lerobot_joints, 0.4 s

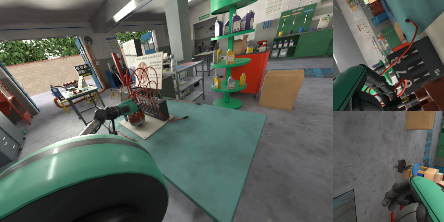R joints 153 76 -98 119 84 -98 -19, 448 -364 1144, 22 -68 -70, 77 56 -31, 24, tips 15 28 124, 23 66 125, 7 66 125, -10 40 66, -21 39 60. L joints -49 30 82 109 -69 31 59, 269 733 972, 50 83 -24, -86 51 -3, 9, tips 16 -33 124, 23 -56 125, 6 -58 125, -10 -43 56, -22 -42 51. Torso joints 169. Base. Head 59 22. Camera 149 80 1238, 38 79 -47, 84 -52 -19
{"right_j1.pos": 153.1, "right_j2.pos": 76.4, "right_j3.pos": -97.9, "right_j4.pos": 119.2, "right_j5.pos": 84.1, "right_j6.pos": -98.4, "right_j7.pos": -19.4, "right_grip.pos": 25, "right_thumb_x.pos": 14.8, "right_thumb_y.pos": 27.7, "right_thumb_z.pos": 124.3, "right_index_x.pos": 23.3, "right_index_y.pos": 66.1, "right_index_z.pos": 125.2, "right_middle_x.pos": 6.6, "right_middle_y.pos": 66.4, "right_middle_z.pos": 125.5, "right_ring_x.pos": -9.9, "right_ring_y.pos": 40.2, "right_ring_z.pos": 65.9, "right_little_x.pos": -21.4, "right_little_y.pos": 38.8, "right_little_z.pos": 59.6, "left_j1.pos": -49.1, "left_j2.pos": 29.6, "left_j3.pos": 82.3, "left_j4.pos": 109.1, "left_j5.pos": -69.4, "left_j6.pos": 31.4, "left_j7.pos": 58.7, "left_grip.pos": 9, "left_thumb_x.pos": 15.7, "left_thumb_y.pos": -33.4, "left_thumb_z.pos": 124.2, "left_index_x.pos": 23.1, "left_index_y.pos": -56.0, "left_index_z.pos": 125.3, "left_middle_x.pos": 5.8, "left_middle_y.pos": -57.8, "left_middle_z.pos": 124.8, "left_ring_x.pos": -10.0, "left_ring_y.pos": -43.4, "left_ring_z.pos": 55.6, "left_little_x.pos": -21.9, "left_little_y.pos": -42.0, "left_little_z.pos": 50.8, "t1.pos": 169.1, "forward.pos": 0.0, "left.pos": 0.0, "turn_left.pos": 0.0, "pan.pos": 59.0, "tilt.pos": 22.1}

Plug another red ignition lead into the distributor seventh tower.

{"right_j1.pos": 153.1, "right_j2.pos": 76.5, "right_j3.pos": -97.9, "right_j4.pos": 119.2, "right_j5.pos": 84.1, "right_j6.pos": -98.4, "right_j7.pos": -19.5, "right_grip.pos": 25, "right_thumb_x.pos": 15.4, "right_thumb_y.pos": 28.4, "right_thumb_z.pos": 124.3, "right_index_x.pos": 23.3, "right_index_y.pos": 66.2, "right_index_z.pos": 125.2, "right_middle_x.pos": 6.6, "right_middle_y.pos": 66.4, "right_middle_z.pos": 125.4, "right_ring_x.pos": -9.9, "right_ring_y.pos": 40.4, "right_ring_z.pos": 65.9, "right_little_x.pos": -21.2, "right_little_y.pos": 38.8, "right_little_z.pos": 59.7, "left_j1.pos": -49.0, "left_j2.pos": 29.7, "left_j3.pos": 82.3, "left_j4.pos": 108.7, "left_j5.pos": -69.3, "left_j6.pos": 31.6, "left_j7.pos": 58.5, "left_grip.pos": 0, "left_thumb_x.pos": 17.7, "left_thumb_y.pos": -50.3, "left_thumb_z.pos": 118.7, "left_index_x.pos": 21.5, "left_index_y.pos": -47.7, "left_index_z.pos": 122.3, "left_middle_x.pos": 5.5, "left_middle_y.pos": -49.3, "left_middle_z.pos": 120.4, "left_ring_x.pos": -10.1, "left_ring_y.pos": -43.6, "left_ring_z.pos": 55.5, "left_little_x.pos": -21.6, "left_little_y.pos": -42.0, "left_little_z.pos": 50.7, "t1.pos": 169.1, "forward.pos": 0.1, "left.pos": -0.2, "turn_left.pos": 0.0, "pan.pos": 58.9, "tilt.pos": 22.1}
